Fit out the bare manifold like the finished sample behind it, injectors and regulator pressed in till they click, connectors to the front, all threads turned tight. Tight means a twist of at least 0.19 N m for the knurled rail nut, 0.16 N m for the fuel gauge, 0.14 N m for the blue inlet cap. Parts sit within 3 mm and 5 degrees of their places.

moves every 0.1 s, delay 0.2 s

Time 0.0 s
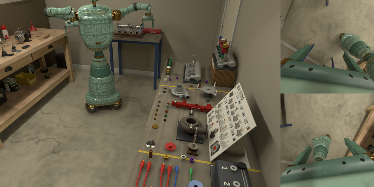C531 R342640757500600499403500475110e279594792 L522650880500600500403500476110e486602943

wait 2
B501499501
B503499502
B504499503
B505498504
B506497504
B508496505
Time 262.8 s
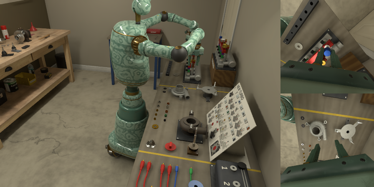C531 R596653610500600500599500513050e557611550 L621669743500600500595500533022e554599766

L499508500
hold
hold
L500502501500522500500
L500502501500545500500
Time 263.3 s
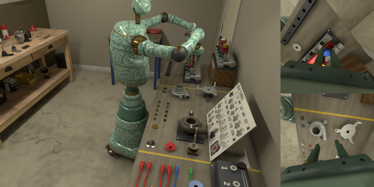C531 R596653610500600500599500513050e557611550 L621673742500600500595500533022e555600766

L500502501500553499500
L500502501500554499500
L500502501500554500500
L500502501500554500500e499509503
L500501502500554500500
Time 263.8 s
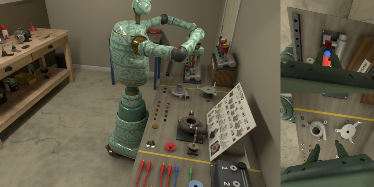C531 R596653610500600500599500513050e557611550 L621673742500600500588500453022e554607769

L500501502500555500500
L500501502500554500500
L500501502500554500500
L501501502500554500500
L501501502500554500500
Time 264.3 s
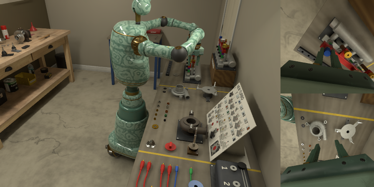C531 R596653610500600500599500513050e557612550 L621673742500600500507500400022e554612770

L501501502500554500500e501508500
L501500502500554500500
L501500502500554500500
L501500502500554500500
L501500502500554500500
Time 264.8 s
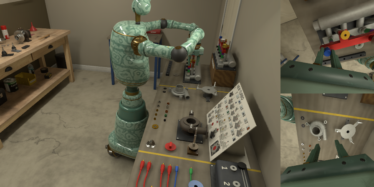C531 R596653610500600500599500513050e557612550 L621673742500600500419500441022e554617771

L501500502500555500500
L501500501500554500500
L501500501500554500500
L501500501500554500500
R500500500 L501500501500554500500e501506498
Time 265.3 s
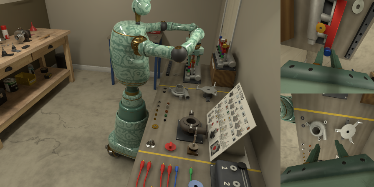C531 R596653610500600500599500513050e557612550 L621673742500600500407500537022e554623771

L501500501500554500500
L501500501500554500500
L501500501501554500500
L501500501501554500500
L501500501500554500500
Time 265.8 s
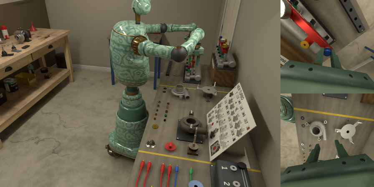C531 R596653610500600500599500513050e557611550 L621673742500600500482500598022e554627770

L501500501500554500500
L500500501501554500500
L500500501500551500500
L500500501500532500500
hold
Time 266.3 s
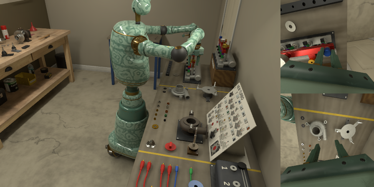C531 R596653610500600500599500513050e557611550 L621674742500600500573500568022e554632768

L500499501500502500500
hold
L500500501500500500510
hold
hold
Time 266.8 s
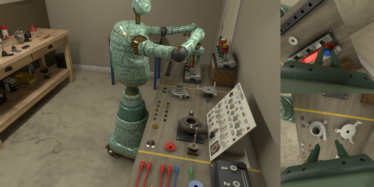C531 R596653610500600500599500513050e557611550 L621674742500600500585500553022e554632768

L500499500
L500499500500497500500
L499499500500478500500
L499500500500459500500
L500500500500450499500
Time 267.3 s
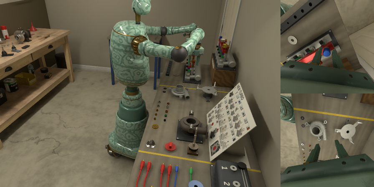C531 R596653610500600500599500513050e557611550 L621674743500600500577500564032e554632768

L499500500500448500500
L499499500500448500500
L500499500500448500500
L500499500500448500500
L499499500500448500500e500488503
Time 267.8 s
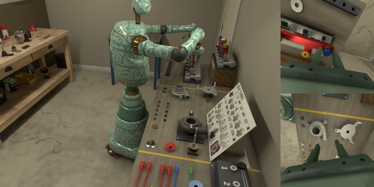C531 R596653610500600500599500513050e557611550 L621674742500600500491500600032e554627769

L499499500501448500500
L499499500500448500500
L500500500500448500500
L500500500500449500500
L499499499500449500500
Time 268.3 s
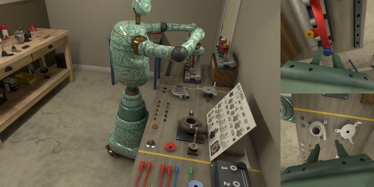C531 R596653610500600500599500513050e557612550 L621674743500600500412500547032e554622770

L499499499500448500500
L500499500500448500500
L500499500500448500500
L499500500500448500500e500488500
L499499500500448500500
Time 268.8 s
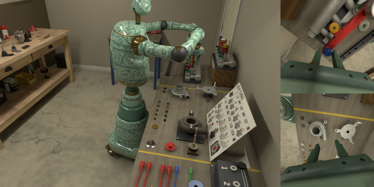C531 R596653610500600500599500513050e557612550 L621674743500600500412500453032e554618771

L500499500500448500500
L500499500500448500500
L499499500500448500500
L499499499500448500500
L500500500500448500500
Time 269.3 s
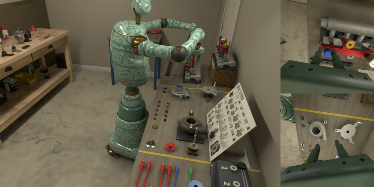C531 R596653610500600500599500513050e557612550 L621674743500600500490500400032e554612770

L500500500500449500500
L499499500500449500500e501488497
L499499500500448500500
L499499500500448500500
L499500500500452500500
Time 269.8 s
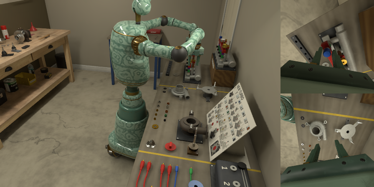C531 R596653610500600500599500513050e557611550 L621674743500600500577500436032e554607769

L500499500500470500500
L500499500500489500500
hold
L499500500500501500468
hold
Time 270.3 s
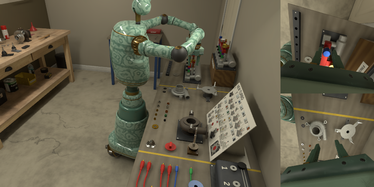C531 R596653610500600500599500513050e557612550 L622674743500600500598500478032e554605768

hold
hold
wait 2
L501500500500523499500
L501500500500546499500e499506503
L500500500500555500500
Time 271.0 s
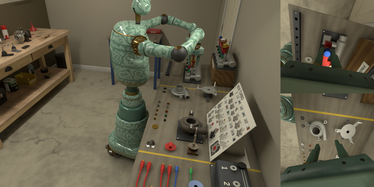C531 R596653610500600500599500513050e557612550 L621674743500600500596500473022e554605768

L500500500500556500500
L500500500499556500500
L500500500499555500500
L500500500500555500500
L500500501500555500500
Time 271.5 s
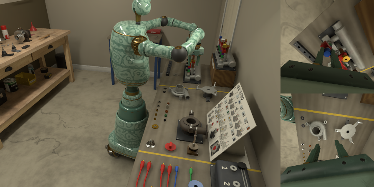C531 R596653610500600500599500513050e557612550 L621674742500600500527500404022e554611770

L500500501499556500500
L500500501499556500500e498508502
L500500501500555500500
L500500501500555500500
L500500502500555500500
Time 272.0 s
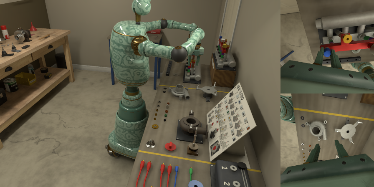C531 R596653610500600500599500513050e557612550 L621674742500600500430500428022e554616770

L500500502500555500500
L500500502500555500500
L500500502500556500500
L500500502500556500500
L501500502500555500500
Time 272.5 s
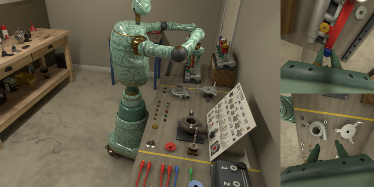C531 R596653610500600500599500513050e557612550 L621674742500600500403500524022e554622771

L501500502500555500500e501506498
L501500502500555500500
L501500502500555500500
L501500502500555500500
L501500501500556500500
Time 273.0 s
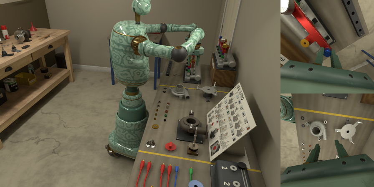C531 R596653610500600500599500513050e557611550 L621674742500600500473500596022e554627770

L501500501500555500500
L501500501500555500500
L501500501500552500500
L501500501500533500500
hold
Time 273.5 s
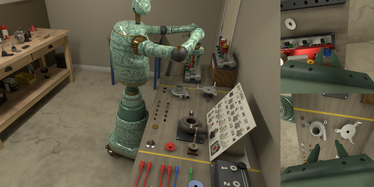C531 R596653610500600500599500513050e557611550 L621674742500600500569500573022e554632768

hold
L501500500500500500500
hold
hold
L501500500500499500510
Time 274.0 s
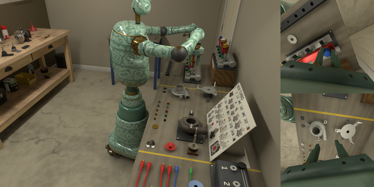C531 R596653610500600500599500513050e557611550 L621674742500600500582500557022e554633768

hold
hold
L499499500
L499499500500496500500
L499499500500478500500
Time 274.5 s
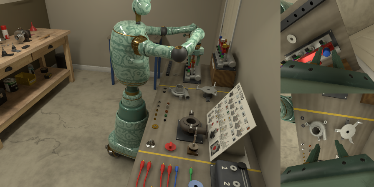C531 R596653610500600500599500513050e557611550 L621674743500600500581500558032e554632768

L499500499500459500500
L500499500500450499500
L500499500500448499500
L499499500500448500500
L499500500500448500500
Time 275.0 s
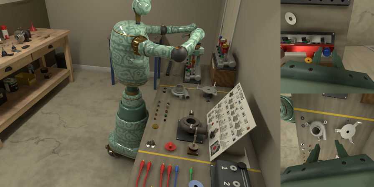C531 R596653610500600500599500513050e557611550 L621674743500600500524500597032e554629769

L500500500500448500500e500488502
L499499500500448500500
L499498500500448500500
L500499499500449500500
L500500500500448500500
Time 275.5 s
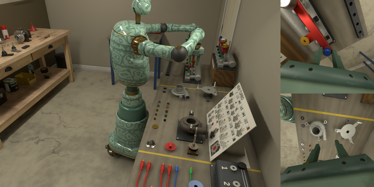C531 R596653610500600500599500513050e557611550 L621674743500600500432500574032e554624770

L500500500500448500500
L499499500500448500500
L499499500500449500500
L499499500500448500500
L500499500500448500500
